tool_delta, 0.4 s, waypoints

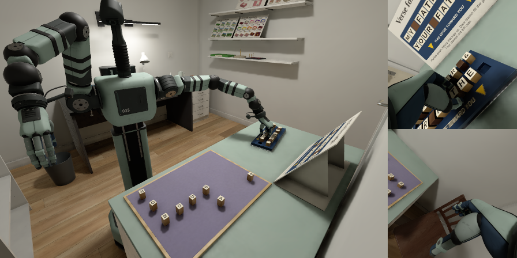R -365 259 386, 0 100 0, 52 0 -85, 81, tips 13 -10 103, 18 89 104, 3 90 105, -11 90 102. L 426 529 955, -1 100 0, -79 -1 61, 9, tips 13 -25 104, 13 -56 105, 5 -38 53, -8 -36 47. Base. Camera 561, 0 45 89, 100 1 0

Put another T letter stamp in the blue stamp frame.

R500500500 L501500486500500500506t500504500i500496500m500500500r500500500 B500500500
